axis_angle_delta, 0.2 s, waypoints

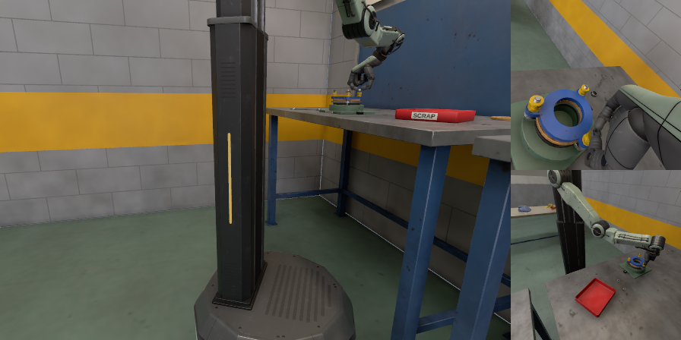R 295 610 962, 0 0 -100, -84 55 0, 4, tips 21 39 128, 24 70 131, 8 54 76, -13 51 68. Base. Camera 141 -896 942, -23 94 -26, 97 24 1

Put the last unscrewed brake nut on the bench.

position: 0.0 0.0 0.1; rotation: -0.05 -0.22 -0.97 0.2; gripper: 0.0; thumb: 0.1 0.6 -0.2; index: 0.1 -0.7 -0.3; middle: 0.0 0.0 0.0; ring: 0.0 0.0 0.0
base: 0.0 0.0 0.0
